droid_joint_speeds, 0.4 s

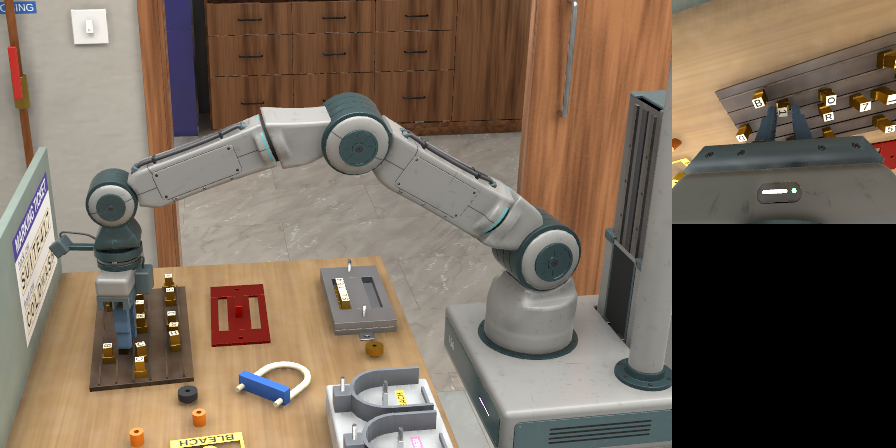R joints -9 49 -11 60 8 71 9, 712 46 36, 0 0 -100, -17 -99 0, 21. Torso joints 428. Base. Camera 578 1313 737, -13 -91 -39, -99 14 0

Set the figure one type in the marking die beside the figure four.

[0.00, 0.00, 0.00, -0.01, 0.00, 0.01, 0.00, 1.00, 0.000, 0.000, 0.000, 0.000]
